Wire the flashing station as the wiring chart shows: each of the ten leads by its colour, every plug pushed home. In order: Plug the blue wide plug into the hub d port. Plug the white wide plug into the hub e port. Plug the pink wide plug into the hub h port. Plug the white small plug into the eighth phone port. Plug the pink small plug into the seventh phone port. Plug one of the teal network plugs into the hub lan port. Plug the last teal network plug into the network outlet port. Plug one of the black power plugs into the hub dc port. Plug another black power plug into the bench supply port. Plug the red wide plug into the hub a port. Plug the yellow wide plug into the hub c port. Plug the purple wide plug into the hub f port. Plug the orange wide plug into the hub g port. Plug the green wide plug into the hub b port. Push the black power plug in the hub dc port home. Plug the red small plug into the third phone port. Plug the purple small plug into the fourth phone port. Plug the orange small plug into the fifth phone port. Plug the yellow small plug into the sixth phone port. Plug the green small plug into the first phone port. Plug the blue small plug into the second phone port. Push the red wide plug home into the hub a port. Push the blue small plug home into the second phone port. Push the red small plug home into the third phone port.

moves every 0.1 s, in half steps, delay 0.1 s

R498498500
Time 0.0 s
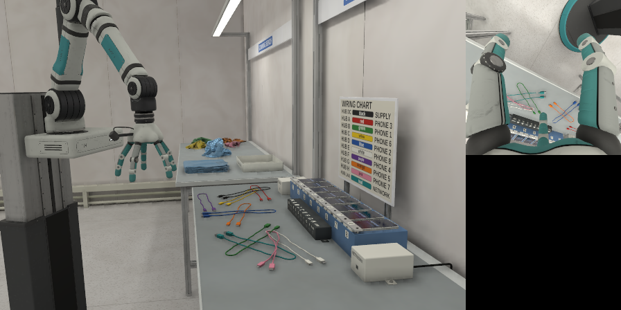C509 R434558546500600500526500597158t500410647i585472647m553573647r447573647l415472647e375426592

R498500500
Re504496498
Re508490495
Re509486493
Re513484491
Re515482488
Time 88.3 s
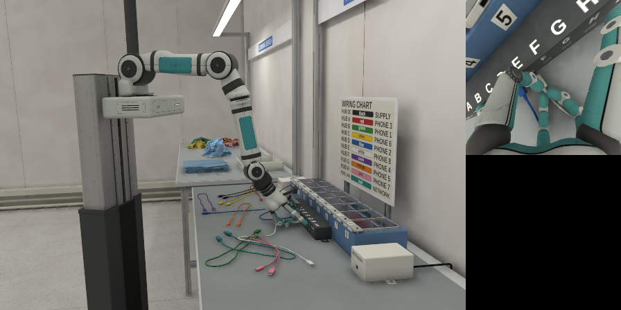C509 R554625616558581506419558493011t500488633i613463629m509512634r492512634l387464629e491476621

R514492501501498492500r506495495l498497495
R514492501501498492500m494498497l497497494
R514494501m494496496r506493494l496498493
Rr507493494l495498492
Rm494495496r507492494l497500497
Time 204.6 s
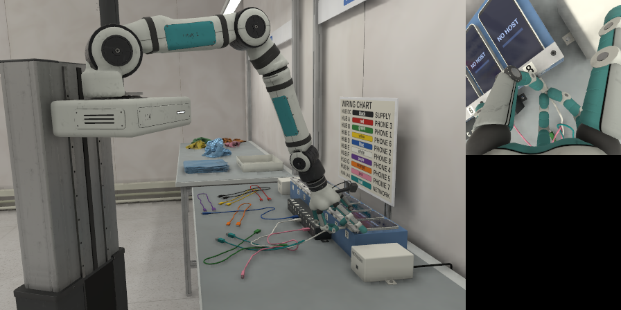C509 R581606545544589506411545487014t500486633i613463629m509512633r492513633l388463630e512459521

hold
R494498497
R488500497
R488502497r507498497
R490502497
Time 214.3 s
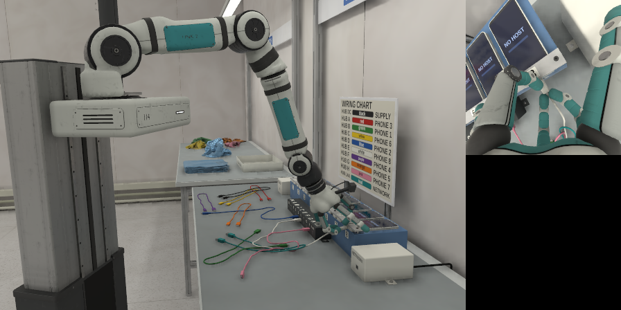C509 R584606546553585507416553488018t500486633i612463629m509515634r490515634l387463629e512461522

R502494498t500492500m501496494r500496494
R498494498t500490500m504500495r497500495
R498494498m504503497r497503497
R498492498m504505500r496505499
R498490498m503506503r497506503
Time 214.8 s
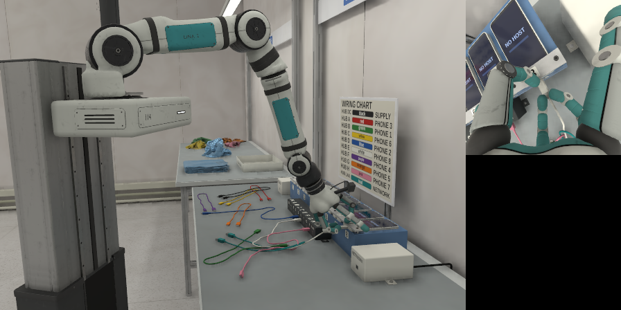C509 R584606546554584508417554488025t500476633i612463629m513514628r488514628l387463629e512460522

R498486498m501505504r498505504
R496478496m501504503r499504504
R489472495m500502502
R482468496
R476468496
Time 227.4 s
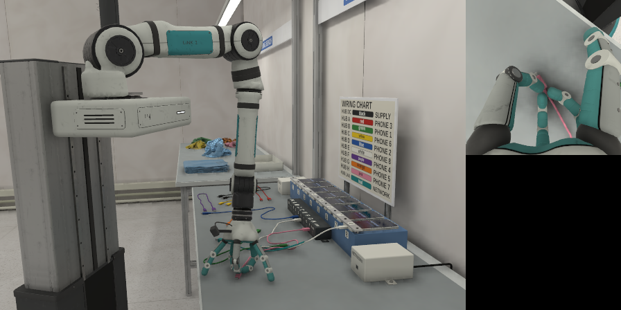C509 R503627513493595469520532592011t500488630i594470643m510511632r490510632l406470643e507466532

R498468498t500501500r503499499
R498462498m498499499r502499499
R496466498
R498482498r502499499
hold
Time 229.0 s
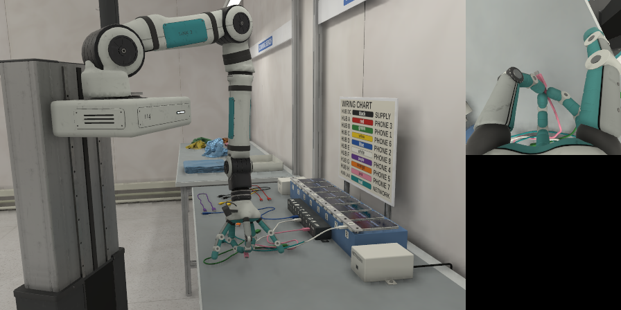C509 R509613518508593463479538590008t500490630i594470643m509510632r491509632l406470643e500453538

R516478517496454496500
R515480515496454496500
R515480515496452496500
R515478515496454496500m497499498
R517478514495454494500t500501500
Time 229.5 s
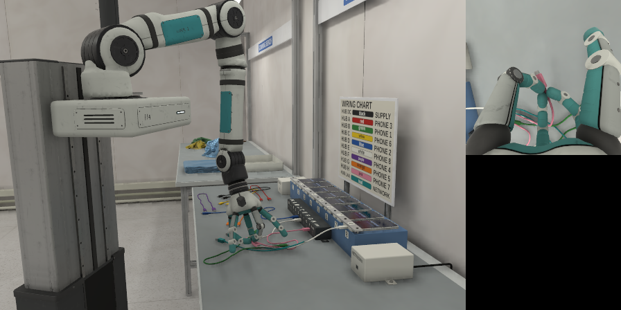C509 R514607523527591467443542570008t500490630i594470643m509510632r491509632l406470643e496449541

R518480516497454494500
R518480516497454494500
R524480520497454494500
R537484533500454496500m497498498
R550490543500456498500r503499498
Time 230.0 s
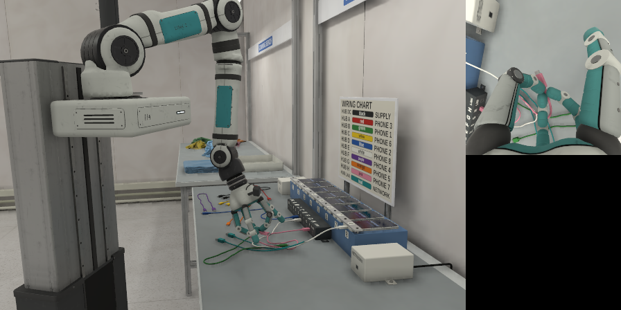C509 R521602528543588480420548537007t500491630i594470643m509510632r491509632l406470643e494445541

R561494552500458498500
R568496558500462498500
R568498558500464500500
R568498558502468500500
R568496558502472500500
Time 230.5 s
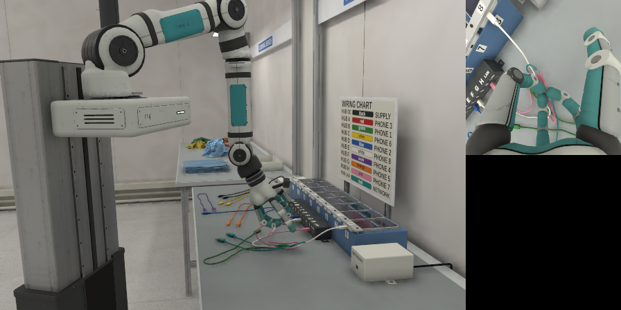C509 R539601544548587497413548503007t500491630i594470643m509509632r491509632l406470643e498445536

R566496558500478500500
R566498560502486500500
R566498558
R559500548
R552504537500498498500
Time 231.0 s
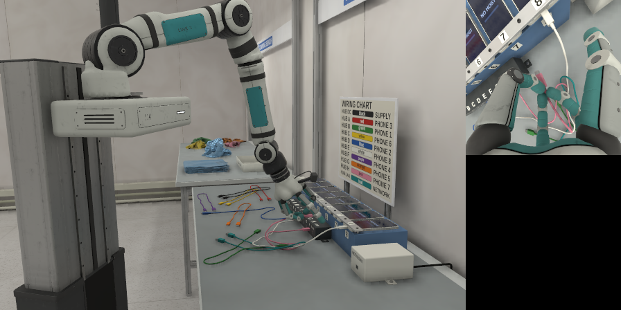C509 R558601561548588506413548488007t500491630i594470643m509509632r491509632l406470643e501450535

R544510522
R541512512
R537514506
R528512503
R514504501
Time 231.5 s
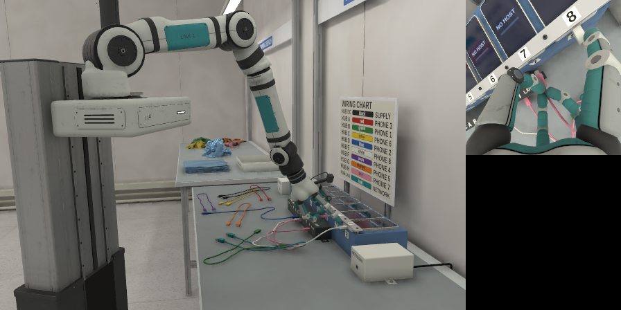C509 R572605567548587507414549487007t500491630i594470643m509509632r491509632l406470643e504460535

hold
hold
hold
hold
hold
R496498496
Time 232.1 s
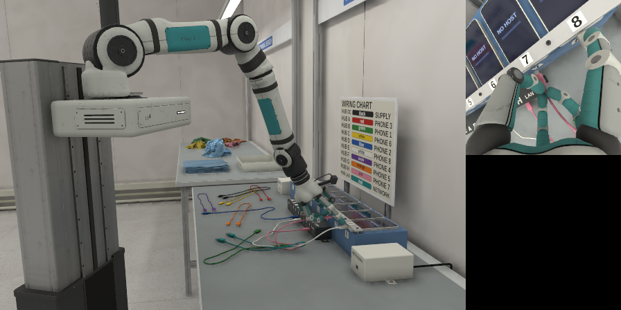C509 R574605567548587507414549487007t500491630i594470643m509509632r491509632l406470643e504460535

Rr503499499
hold
hold
Ri501499500l499499500
Rt500499501i507497496m498500499r502500499l493497496
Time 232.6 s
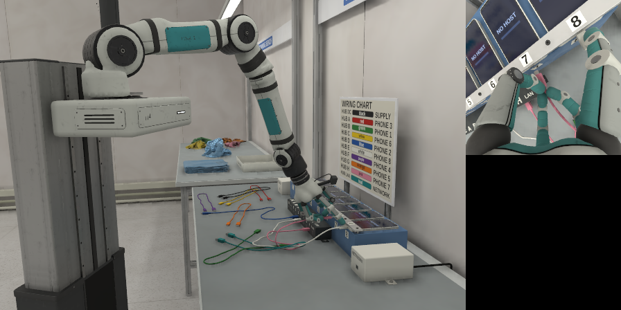C509 R574605567548587507414549487007t500491630i594470643m509509632r491509632l406470643e504460535

Rt500497502i515495490m498501500r501501500l487496491
Rt500496502i515495489m499501500l484495488
R498498498t500496502i512496491r501502500l487496489
R500500498500494502500i507498494m498501500r502501500l492497493
R502504498500490504500t500499501r502501500
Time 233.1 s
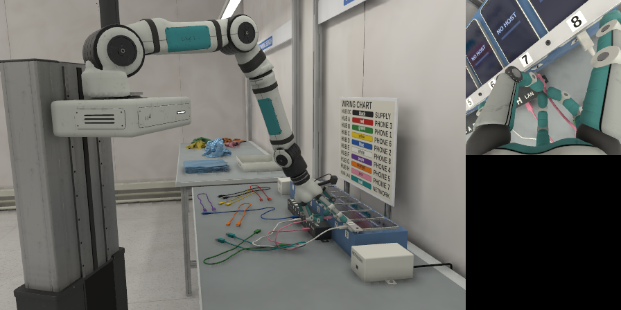C509 R574605567548587507414549487011t500487632i610464631m509510633r491510633l390464631e504460535

R502504500500488504500
R500504500500490502500i503499497
Rm497500499r503500499
R498498496i504499496
Ri503499497
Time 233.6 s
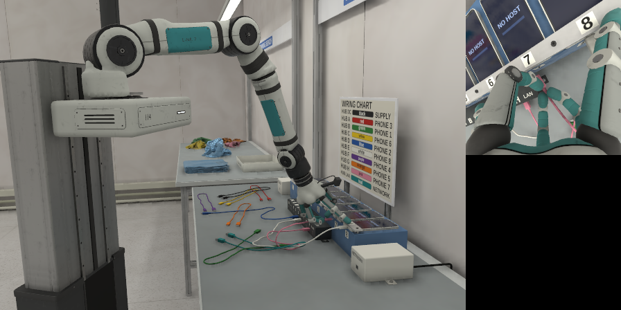C509 R575607568545589510414547480012t500487633i611464631m509511633r491511633l387463629e505462533

Rr503499499
hold
Rr504499499
R500498496m496499498r504499498
R501498494
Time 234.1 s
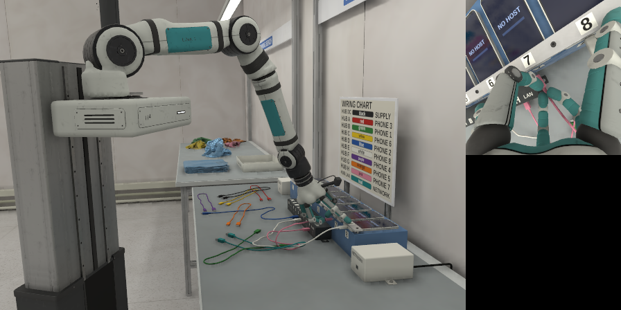C509 R575607568545588511414547480012t500487633i611464631m509511633r492511634l387463629e505461533

R501498494
R501498494
R501498494
R499496494m495499497r504499497
R502496496
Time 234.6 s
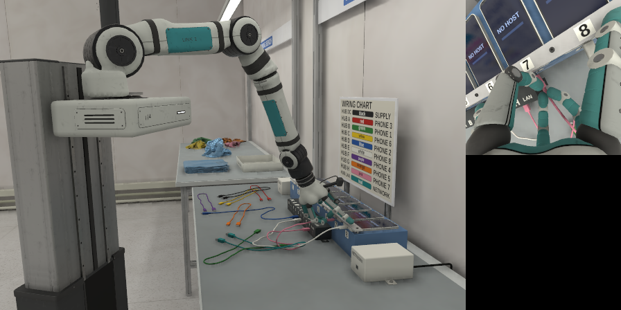C509 R577607567545589510414547480011t500487633i611464631m509511633r492511633l387463629e506462532

R502498498m495498497
R504498498t500501500m495498497r505498497
R506496499500502500500
R506494501500506500500
R508492503500506498500
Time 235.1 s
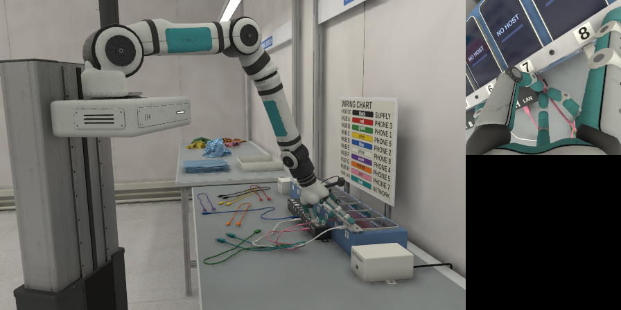C509 R577607566545589510413546481012t500488632i611464631m508512633r492512633l387463629e506462532

R508492503502506496500m495496496r505496496
R510490503502508498500m494496496
R510490503500508498500m494495496r505494496
R510492503500506496500
Rm494494495r506492495
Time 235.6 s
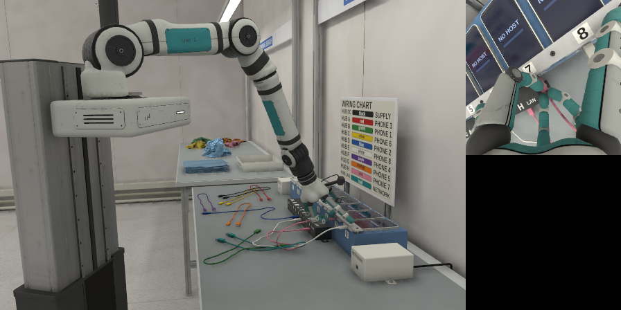C509 R578606567546588507413547487013t500488633i611464631m509513634r491514634l387463629e506463533

Rm493494494
Rm493493494r507491494
hold
Rm493493494r507490494
R506496497m493493493r508490493
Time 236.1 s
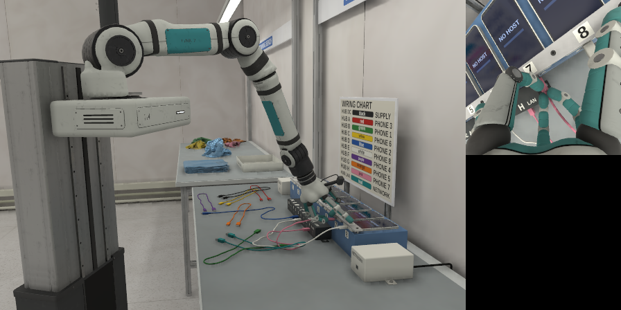C509 R578606568547588506413547487013t500488633i611464631m508512634r491513634l387463629e506463533

R500498496m493493493r508490493
R496502496m493493493r508490493
R491504495r508491493
R491502495m492495493
R494500497r508494493
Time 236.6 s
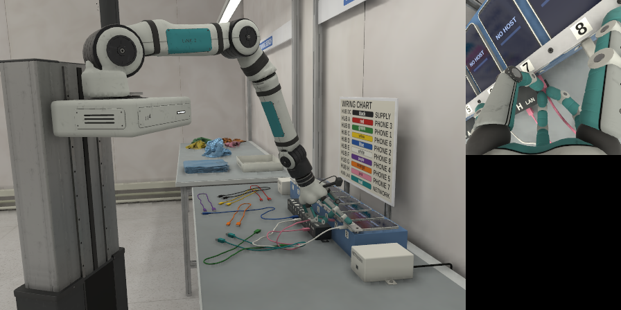C509 R577607567547588507413548488008t500487633i612464630m509508633r492508633l387463629e505463534

Rm491498494r508496494
Rr508497494
Rm491499494r508498494
Rt500501499r508499494
R496496498m490500494
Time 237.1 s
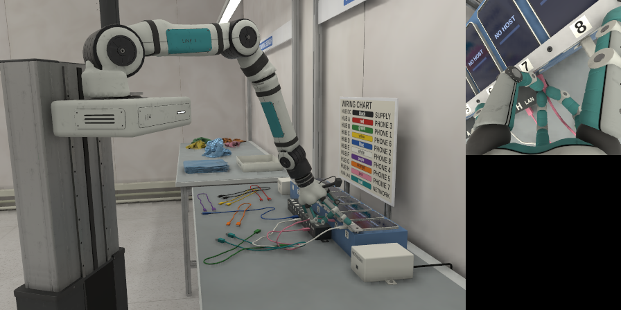C509 R577607567547588507413548488008t500487633i612464630m509508632r492507632l387463629e505463534

R494494503502494498500m490500495r508500495
R492494505502490496500m490500495r509500495
R492494503m490500495r509500495
Rm490501495r509500495
Rt500499501r510501496
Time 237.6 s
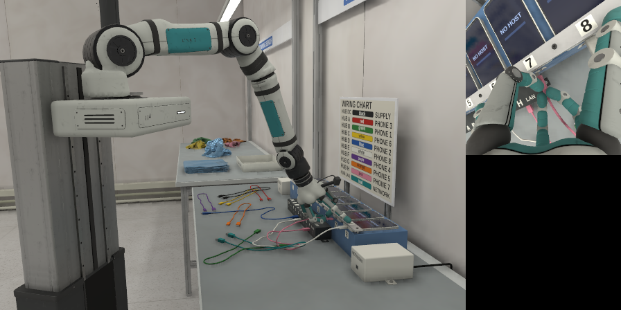C509 R576606568549587509415549484008t500488632i612464630m508509632r491508632l387463629e505462534

Rm490501496
hold
Rr510500496
Rr510500496
hold
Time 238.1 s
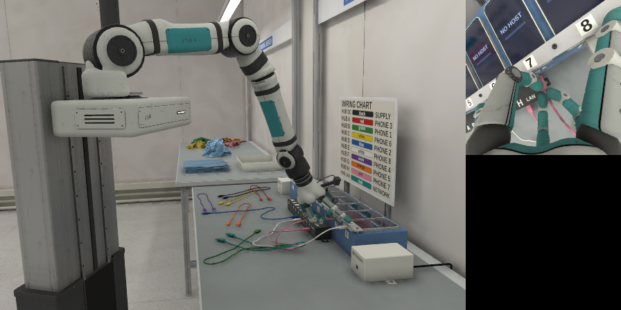C509 R576606568548587509414549484010t500487633i612464630m508511632r492510632l387463629e505462534

Rr510500496
hold
Rm490499496
Rr511501496
R498500496
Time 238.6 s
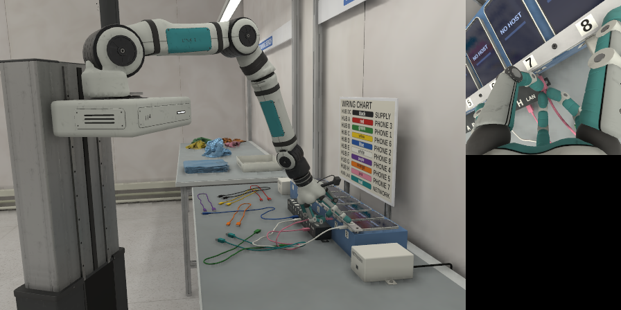C509 R576606568548587509414549484010t500487633i612464630m508511632r492510632l387463629e505462534

R501500494
R505500493
R506500495
R504500498
R504498500m489498495
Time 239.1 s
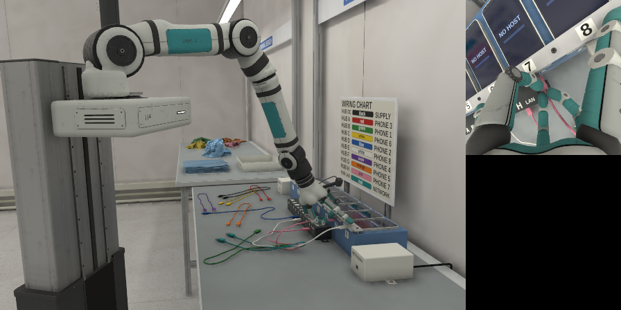C509 R578607568548587509414549484011t500487633i612464630m508511633r492511633l387463629e506464534

R506494499
R508492497500502498500r511499495
R510492497500504498500m489496494
R512492499502504498500m489495494r511497494
R512492499502504498500m490494493r512496493
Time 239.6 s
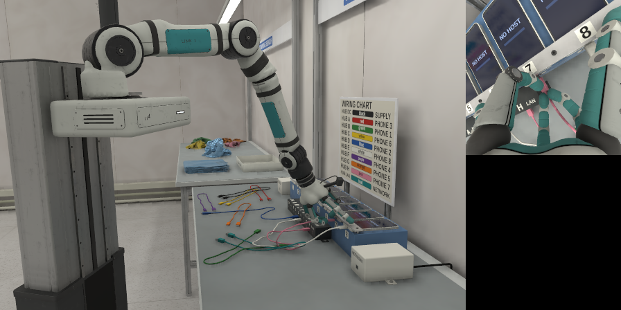C509 R578607568549587508414549485014t500487633i612464630m507514634r492514634l387463629e506464533

Rm490492493r512495493
Rm490491492r512494492
Rm490490492r512493492
Rm490490491r512492491
R508494499m490489491r513491491
R504496498m490488490r513491490
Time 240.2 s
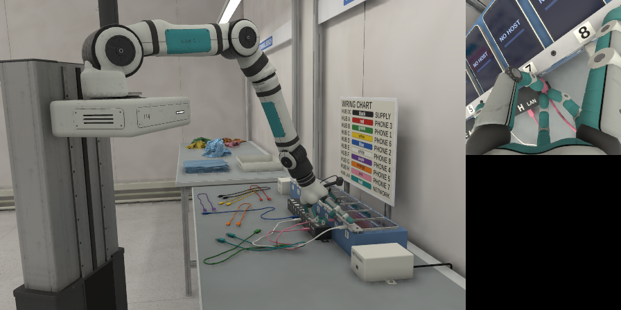C509 R578606568549587508414549487015t500487633i612464630m508514634r491514634l387463629e506464533

R500498498r512491490
R496496496m490489490r512492490
R494496497
R492496497
R490496497500500498500
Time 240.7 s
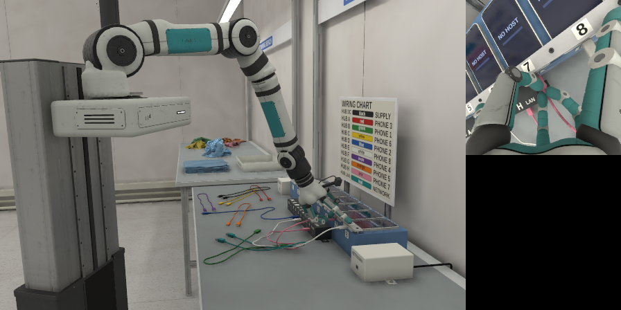C509 R577607567549587508414550487008t500487633i612464630m509508632r492508632l387463629e505463534

Rt500501500m489495492
Rr512497492
Rm488496492r512498492
Rm488497492
R498494496r512499493
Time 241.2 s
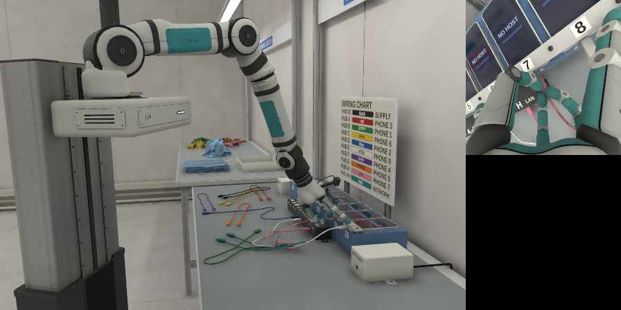C509 R576606567550586508415550487008t500487633i612464630m509508632r492508632l387463629e505462534

R498488496
R498488496t500501500m488498493r512499493
R500492496r512500493
R502496498t500501500m488498493
R504500500m487499493r512500493
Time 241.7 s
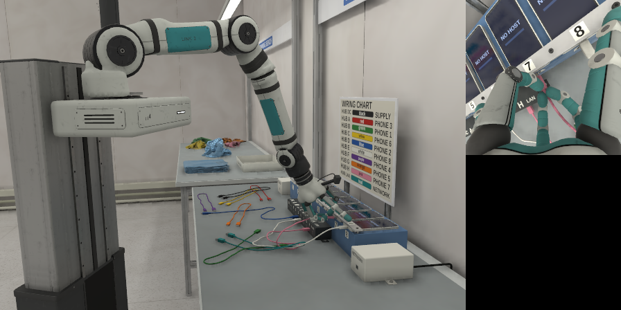C509 R577605567550586508415550487008t500487633i612464630m508509632r492509632l387463629e505461534

R502504498t500501500r512500493
R500504498r513500493
R498504498m488498492r513500493
R498504498t500499500
R498504498t500499501m488498492
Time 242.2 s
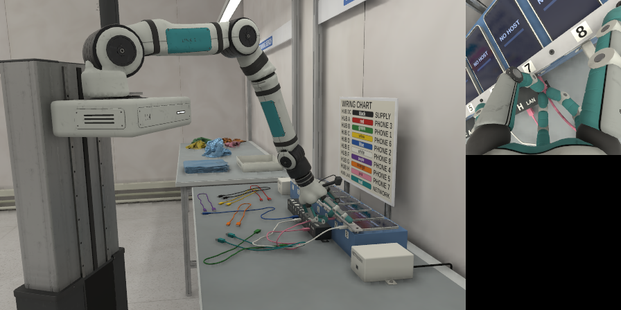C509 R578606567550586508415550487009t500489632i612464630m508510633r492510632l387463629e505463534

hold
R498502500t500498502
hold
R496502500t500497503
hold
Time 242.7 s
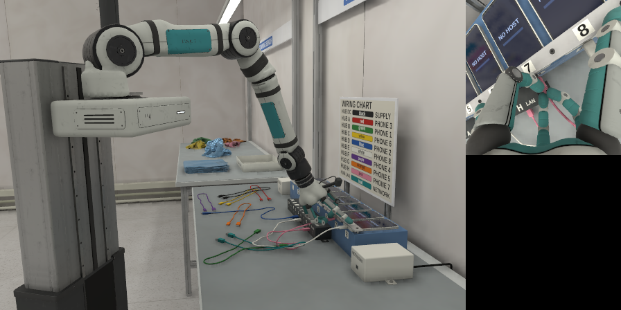C509 R578607568550586508415550487010t500488631i612464630m508511632r492511632l387463629e505464534

hold
R500500498t500497504
R502498498m487497492r513498493
R504496500
R506496499t500496504m487496492
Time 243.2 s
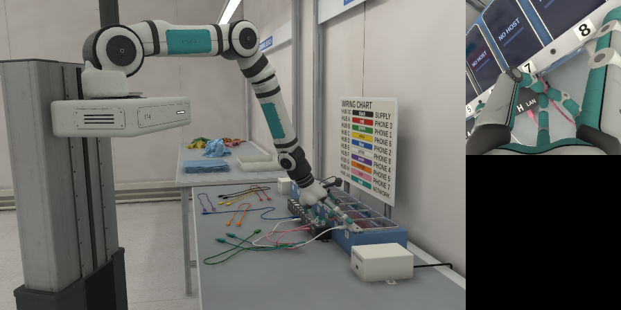C509 R578607568550586508415550487010t500489631i612464630m508511633r492511633l387463629e505464534

R508494497t500496504r513497493
R510492497t500496504
Rt500496504m486494492
R508494499t500497503m486494491r512495492
Rm486493491
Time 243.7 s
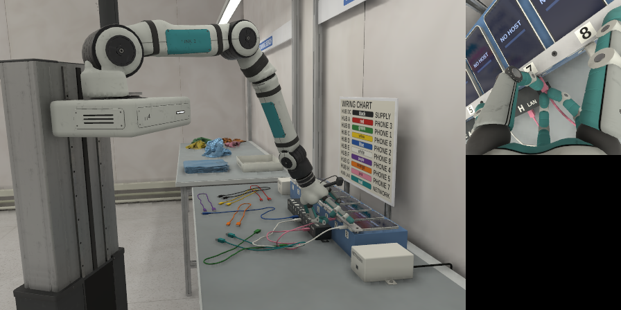C509 R579607568549587508414550487014t500486634i612464630m508513634r493513634l387463629e506464534

hold
Rt500497501m487493490r511495491
R508494499502502496500
R510492499501502492500
R512490499501502492500t500499500r511494491
R514488501501502492500t500502498m488492490
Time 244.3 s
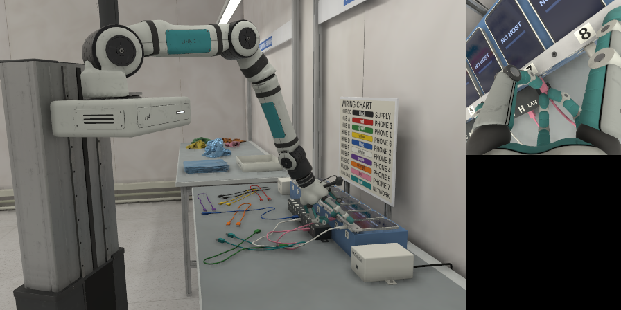C509 R579606568551586507415552487016t500483635i612464630m508513633r492513633l387463629e505464534

R518486500r511493491
R518488500m488491490
R518486502t500501499
R520488502m489490489r511492490
R522492502
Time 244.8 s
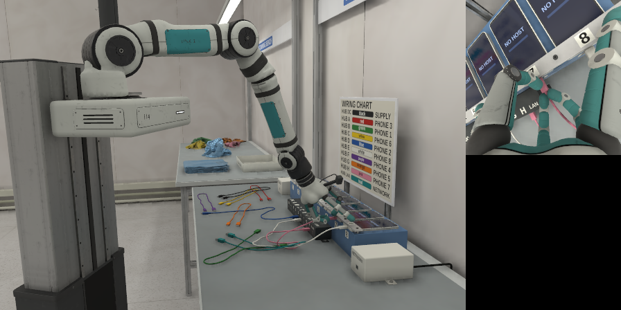C509 R580605568553584507416554488016t500485633i612464630m508514633r492514633l387463629e505464534

Rm489489489r511490490
R520492502m489488489
Rr511489491
Rm489487489
Rr511488491
R518492500t500498500m491489490r510490491
R508494499t500494500m494492490r507494491
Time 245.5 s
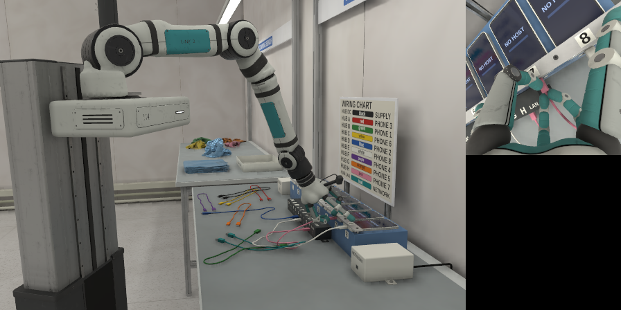C509 R580606568553585507416553488016t500485633i612464630m508514633r492514633l387463629e505464534

R496496498t500491500m496496491r504498492
R496494496t500492500m498499492r502500493
R498490496m499502495r501503496
R498486498m499503497r500504498
R496484498m500503499r500504500
